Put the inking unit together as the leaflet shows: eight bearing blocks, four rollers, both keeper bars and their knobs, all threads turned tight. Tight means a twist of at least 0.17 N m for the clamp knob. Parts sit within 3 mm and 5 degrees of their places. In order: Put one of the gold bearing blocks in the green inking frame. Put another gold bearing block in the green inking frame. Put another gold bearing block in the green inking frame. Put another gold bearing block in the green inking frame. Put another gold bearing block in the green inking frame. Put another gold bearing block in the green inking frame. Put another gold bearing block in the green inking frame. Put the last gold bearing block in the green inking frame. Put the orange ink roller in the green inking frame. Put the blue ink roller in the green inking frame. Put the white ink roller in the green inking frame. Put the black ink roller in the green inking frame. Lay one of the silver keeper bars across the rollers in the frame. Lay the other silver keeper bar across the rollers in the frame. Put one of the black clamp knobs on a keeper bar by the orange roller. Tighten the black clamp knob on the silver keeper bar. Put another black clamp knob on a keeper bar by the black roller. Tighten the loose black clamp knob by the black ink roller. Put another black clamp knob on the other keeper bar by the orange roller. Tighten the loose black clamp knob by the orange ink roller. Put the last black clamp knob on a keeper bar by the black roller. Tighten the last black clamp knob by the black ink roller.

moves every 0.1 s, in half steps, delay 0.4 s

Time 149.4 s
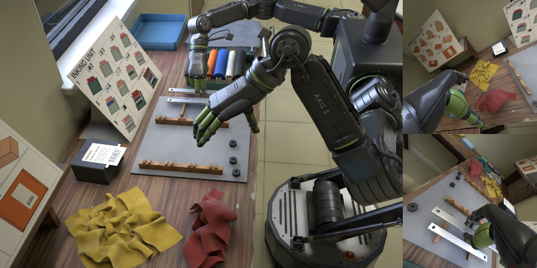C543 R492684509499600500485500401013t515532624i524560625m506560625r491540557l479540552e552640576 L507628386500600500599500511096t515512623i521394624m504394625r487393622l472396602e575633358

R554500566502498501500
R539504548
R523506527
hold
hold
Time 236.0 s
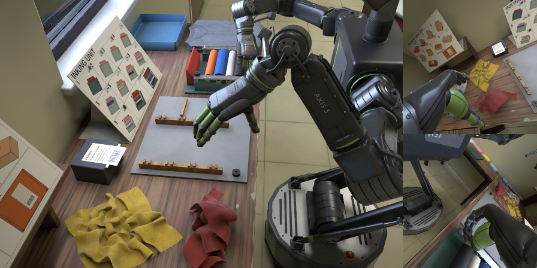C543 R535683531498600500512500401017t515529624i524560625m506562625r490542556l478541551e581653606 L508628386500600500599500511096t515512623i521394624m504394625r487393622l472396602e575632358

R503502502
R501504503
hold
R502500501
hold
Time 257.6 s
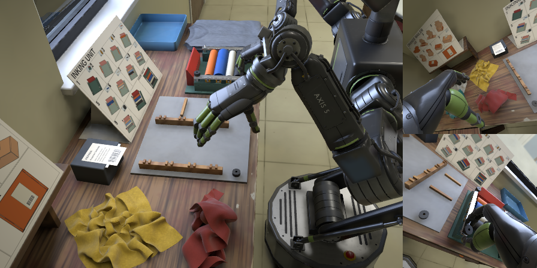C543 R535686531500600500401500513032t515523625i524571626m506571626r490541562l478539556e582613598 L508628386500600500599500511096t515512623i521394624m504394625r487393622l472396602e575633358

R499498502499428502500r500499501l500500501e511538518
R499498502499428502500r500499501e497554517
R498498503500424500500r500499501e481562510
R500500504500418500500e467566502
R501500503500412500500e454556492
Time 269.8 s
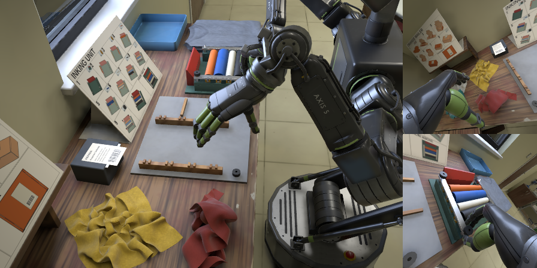C543 R535686531499600500436500577029t514525624i524568625m506569625r490542557l478541552e569607581 L507628386500600500599500511096t515512623i521394624m504394625r487393622l472396602e575633358

R503500502501406503500r500500502l501500502e575546566
R502500501500416500500
R502500501500422500500r500500502l500500502
R501500503498426499500
R498498503498428499500l500500501e515534518
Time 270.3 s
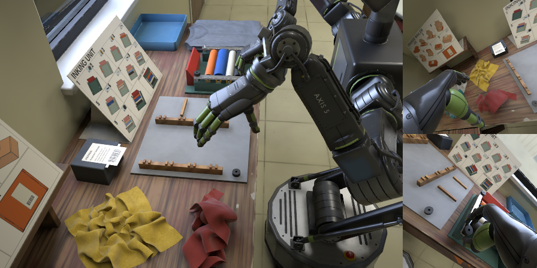C543 R535686531499600500401499489031t515523624i524570625m506570625r490541564l478539557e589618604 L508628386500600500599500511096t515512623i521394624m504394625r487393622l472396602e575633358

R498496503499428502500e499548513
R499498502499424502500e486562513
R501500503502420501500e468564503
R501500503502414501500e454558492
R501500503500404500500
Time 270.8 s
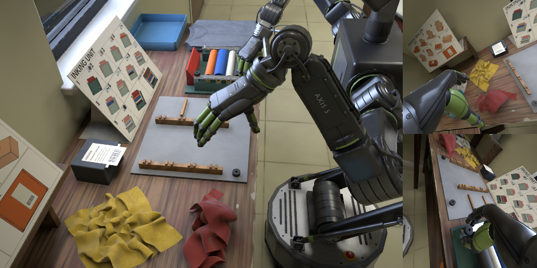C543 R535686531499600500431499427031t515523624i524570625m506570625r490541566l478539559e595627610 L508628386500600500599500511096t515512623i521394624m504394625r487393622l472396602e575633358

R499500502500394500500
R500498500502390501500
R500498500502396501500
R500500500500434500500e451500465
R502500501
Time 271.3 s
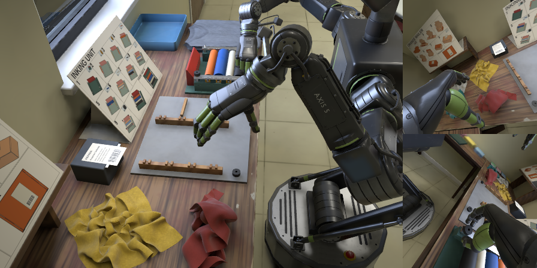C543 R535686532499600500495500400031t515523624i524570625m506570625r490541566l479539559e586639609 L508627386500600500599500511096t515512623i521394624m504394625r487393622l472396602e575633358

R502498504502496501500
hold
hold
R502500501502502501500t500504500i500496500m500495500
R503500499502504501500
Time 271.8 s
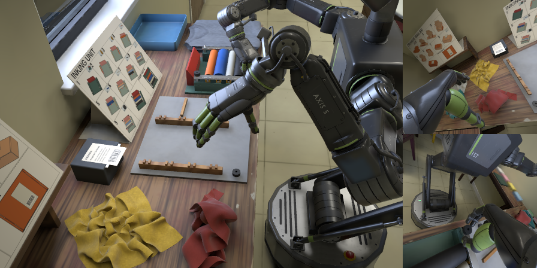C543 R535686531499600499560500420031t515523624i524570625m506570625r490541566l479539559e571641600 L507628386500600500599500511096t515512623i521394624m504394625r487393622l472396602e575633358

R503498502500508500500i500496500m500495500
R503498502500514500500t500503500i500495500m500495500
R502498501500538500500t500503500m500495500
R502498501498566499500i500495500m500500499
R502498504497586501500t500501500i500499500m500498499e565492540
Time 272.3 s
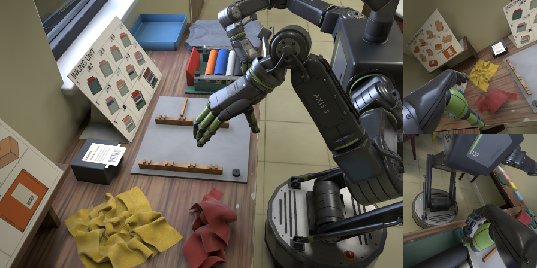C543 R535686531498600500560501420026t515526624i524567625m506566625r490541566l479539559e571641600 L507628386500600500599500511096t515512623i521394624m504394625r487393622l472396602e575633358

R503498502499594502500t501507498i499496499m500495498r500500498l500500499
R502498501499596502500t502513496i498494497m500492497r500500497l501500497
R502498501497596501500t502515495i498492497m500491496
R502498501497590501500t501515496m500490497r500500497e545480514
R502496501497582501500i499492498r500500497l501501497
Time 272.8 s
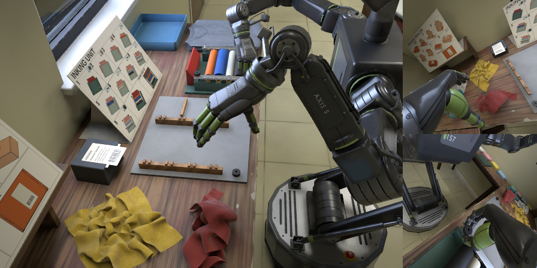C543 R535686531499600500510500400020t515528624i524563626m506564625r490541566l479539559e584639608 L507628386500600500599500511096t515512623i521394624m504394625r487393622l472396602e575633358

R502496501497580501500
R502498501498580499500m499490496r500500497
R500498500500580500500r500500497l500500498
R500498500500586500500
R500498500498592499500r500501497l500500498
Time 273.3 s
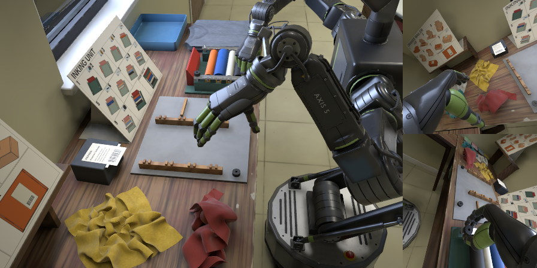C543 R535686531499600500439499420017t515530624i524562625m507563626r490541562l479539556e594636612 L508628386500600500599500511096t515512623i521394624m504394625r487393622l472396602e575633358

R500498500498596499500
R502498501500600500500
R502498501500600500500r499501499l500501499e407464421
R500498500498600499500e420456414
R502498501499600497500e440432405
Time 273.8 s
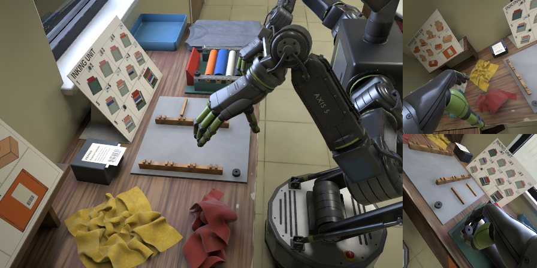C543 R535686531499600500401499486016t515530624i524562625m506562626r490541558l479540553e586631607 L508628386500600500599500511096t515512623i521394624m504394625r487393622l472396602e575633358

R502498501501600498500e459418400
R502498501501600498500e474422404
R502498501499598497500e486436416
R502496501498568499500e494460446
R502496501500528500500
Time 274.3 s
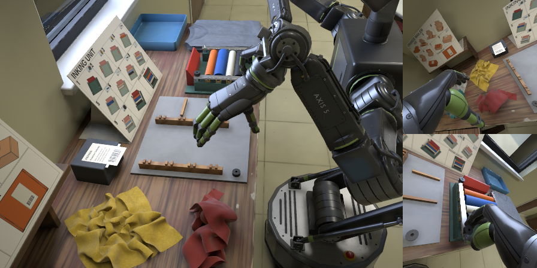C543 R535686531499600499435500576016t514530624i524561625m506562626r490542557l478541551e563615581 L507628386500600500599500511096t515512623i521394624m504394625r487393622l472396602e575633358

hold
hold
hold
hold
hold
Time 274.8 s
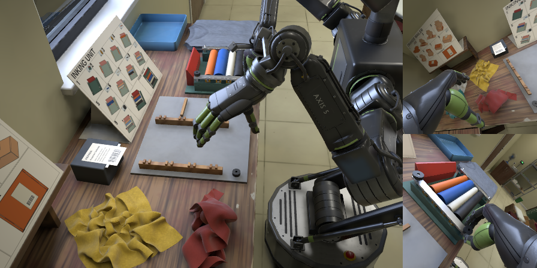C543 R535686531499600500488500599016t514530624i524561625m506562626r490542557l478541551e561606569 L507628386500600500599500511096t515512623i521394624m504394625r487393622l472396602e575633358

R503496502
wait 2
R502496501500496500500t501509498i499496499m500494498l500501500
R502494501500486500500t500502500i500499500m500499500l500501500
R502496501499456502500t500498500i500502500m500502500l500499500
R503496499499426502500t500496500i500504500m500504500l500499500
R503496499500412500500t500494500i500507500m500508500r500499501l500499501e534496550
R503498502502412501500i500507500m500508499r500499504l501499504
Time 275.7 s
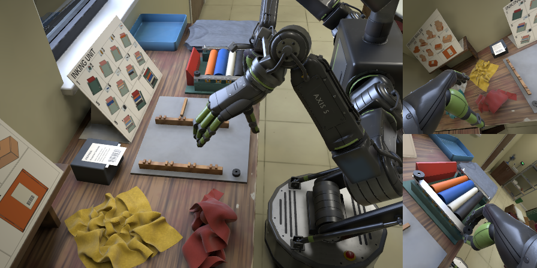C543 R535686531499600500483500599018t515529624i524562625m506562626r490542557l478542551e562606570 L507628386500600500599500511096t515512623i521394624m504394625r487393622l472396602e575633358

R503500502502414501500t500498500i500504500m500505499l501499503
R503500502500414500500m501501499r500499507l501499506e555524576
R503500502500414500500
R503498502500414500500m500499500r500499505
R503498502500414500500r500500502l500500502e572542572
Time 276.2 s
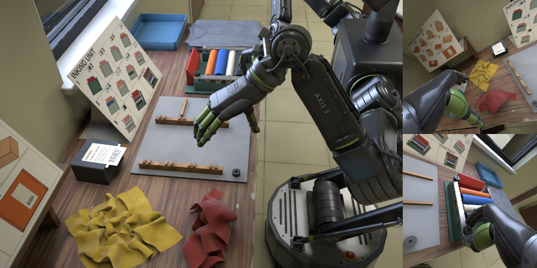C543 R535686531499600500425499566031t515524624i524570625m506571626r490541559l478540553e568606580 L508628386500600500599500511096t515512623i521394624m504394625r487393622l472396602e575633358

R501500503499420502500
R499498502499450502500
hold
R500498500500498500500
R502500501500500500500
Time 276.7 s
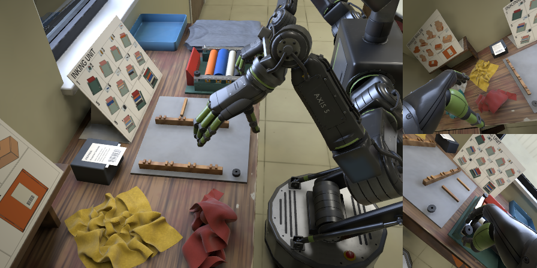C543 R535686531499600500400499492031t515524624i524570625m506571625r490540566l478539559e585615601 L508628386500600500599500511096t515512623i521394624m504394625r487393622l472396602e575633358

hold
Rt500504500i500495500m500496500
hold
R501500503500502500500t500504500i500495500m500495500
R501500503500504500500t500504500i500494500m500495500
Rt500504500i500495500
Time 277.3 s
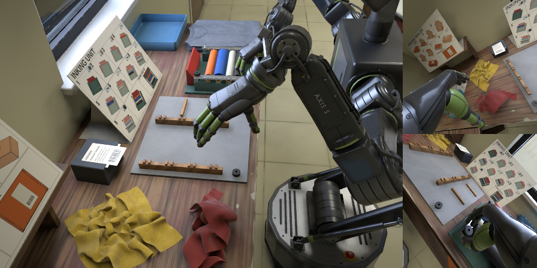C543 R535686531499600500403499477031t515524624i524570625m506570625r490540566l478539559e590619605 L508628386500600500599500511096t515512623i521394624m504394625r487393622l472396602e575633358

R500498500500504500500t500504500i500494500m500495500
Rt501506499i499496499m500497499
R502498501500504500500t503522492i498489495m500490495r500500498l501500498
R502498501498508499500t505536483i497483492m499484491r500500497
R502498501500522500500t506539480i496481491m499482490l501501497
